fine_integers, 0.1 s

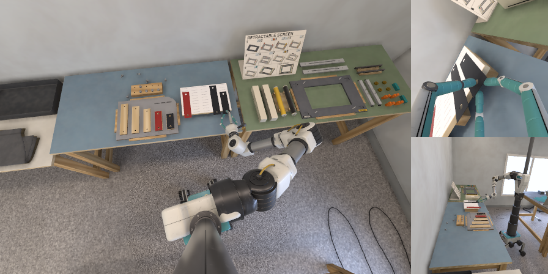R 545 -338 59, 91 -17 -38, -37 7 -93, 18, tips 0 -15 200, 14 8 200, -14 8 199. Base. Camera 28 -27 1136, 34 -10 -93, -30 -95 0
54515,-33830,5922,-13686,16479,-11086,1789,0,-1454,19979,1352,808,19973,-1363,790,19946,0,0,0

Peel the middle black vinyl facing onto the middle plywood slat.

54417,-33881,6032,-13688,16481,-11084,1016,0,-878,19977,909,541,19971,-972,546,19945,0,18,-2
